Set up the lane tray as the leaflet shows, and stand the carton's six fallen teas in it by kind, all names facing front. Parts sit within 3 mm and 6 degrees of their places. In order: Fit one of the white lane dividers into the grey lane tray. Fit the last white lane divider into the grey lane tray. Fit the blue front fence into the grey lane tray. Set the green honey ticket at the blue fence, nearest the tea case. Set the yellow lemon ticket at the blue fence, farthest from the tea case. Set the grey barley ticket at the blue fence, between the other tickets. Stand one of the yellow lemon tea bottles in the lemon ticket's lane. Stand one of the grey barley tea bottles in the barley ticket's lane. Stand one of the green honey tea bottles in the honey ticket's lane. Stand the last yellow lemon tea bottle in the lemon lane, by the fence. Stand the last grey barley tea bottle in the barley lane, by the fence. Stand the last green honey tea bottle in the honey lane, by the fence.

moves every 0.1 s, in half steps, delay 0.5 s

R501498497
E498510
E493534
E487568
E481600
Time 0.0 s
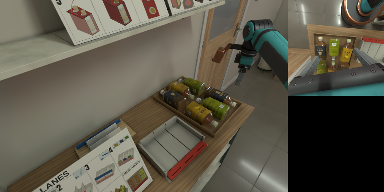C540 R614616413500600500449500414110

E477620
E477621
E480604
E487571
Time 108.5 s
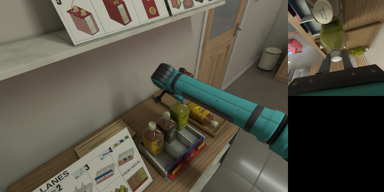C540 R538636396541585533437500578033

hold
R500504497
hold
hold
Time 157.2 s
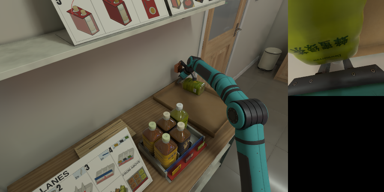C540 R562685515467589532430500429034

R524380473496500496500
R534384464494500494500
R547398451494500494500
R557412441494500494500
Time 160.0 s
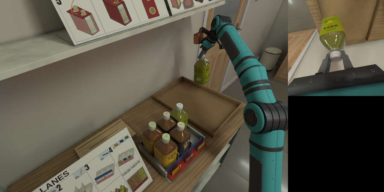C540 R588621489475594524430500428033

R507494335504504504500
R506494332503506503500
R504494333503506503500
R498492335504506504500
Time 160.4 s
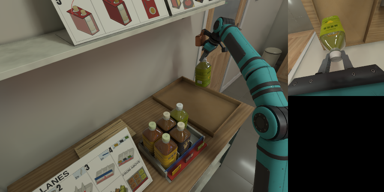C540 R588621476474593526429500429033

R486492336504504504500
R471492340504504504500
R453494344504504504500
R438494347504504504500
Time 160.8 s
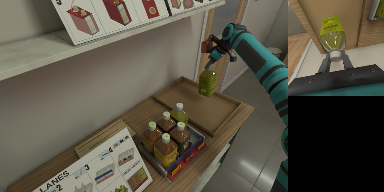C540 R589622450473592529427500432033

R430494350504504504500
R426492350505504507500
R426492351505504507500
R425492354505504507500
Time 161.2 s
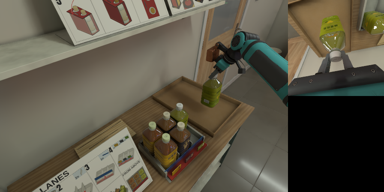C540 R585622424471590533425500434033

R425494369505504504500
R426496389
R429498419503502503500
R435500447
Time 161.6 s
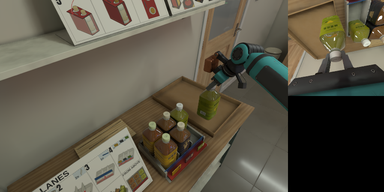C540 R573622400470588536424500436033

R450500470
R463498486
hold
hold
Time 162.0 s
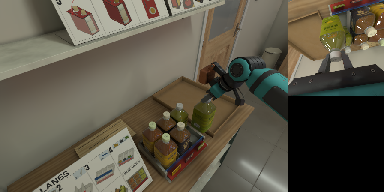C540 R560623381470587539422501437033

hold
hold
hold
hold
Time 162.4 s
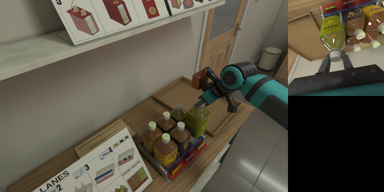C540 R553624378469587539422501437033

hold
R504494498
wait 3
R498492499
R494494501
R489498501
R485506503
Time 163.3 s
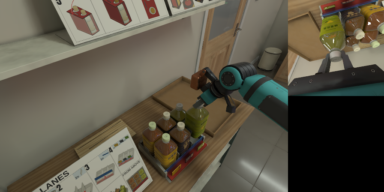C540 R553624378469587539422500437033

R486518502
R489532501
R493550499
R498564499
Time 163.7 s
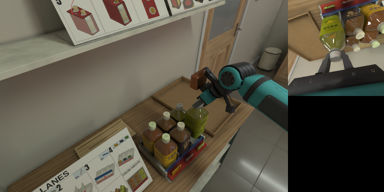C540 R552625378469587539422501437033

R501568498
R503564497
R504550495
R504534495
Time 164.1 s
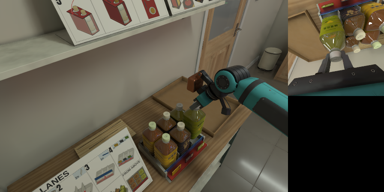C540 R550630379469587539422501437033

R503518497
R501514498500500500515
hold
hold
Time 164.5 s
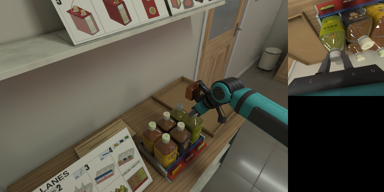C540 R549642379469587539422500437033

hold
hold
hold
R504492495
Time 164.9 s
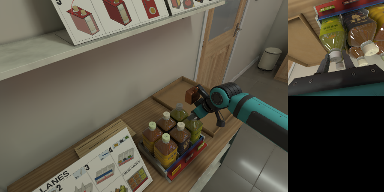C540 R549645379469587539422501437048

R506480492500500500512
R513460484
R519440477
R533428460
R549424439
